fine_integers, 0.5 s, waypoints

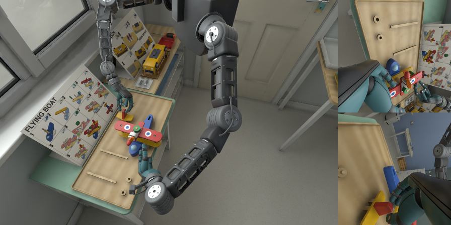R 488 122 80, 43 47 -77, -73 68 0, 24, tips 15 27 125, 24 66 125, 7 66 125, -10 40 66. L 481 439 180, -25 -96 11, -26 18 95, 32, tips 15 -14 125, 15 -79 126, 6 -43 74, -10 -40 66. Base. Camera 500 781 867, -23 -55 -81, -91 42 -3
48770,12192,7988,-9921,22722,3650,2414,1488,2720,12474,2377,6619,12535,676,6649,12484,-969,4012,6590,48071,43854,18042,14009,-3994,350,3198,1458,-1430,12454,1514,-7922,12593,626,-4335,7412,-1008,-4031,6601,0,0,0

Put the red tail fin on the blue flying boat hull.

48679,12232,6281,-9909,22710,3621,2418,1486,2726,12475,2362,6682,12536,628,6597,12535,-967,4012,6601,48064,43854,18033,14009,-3994,351,3193,1465,-1430,12455,1518,-7929,12591,624,-4336,7423,-1009,-4030,6612,-16,9,3
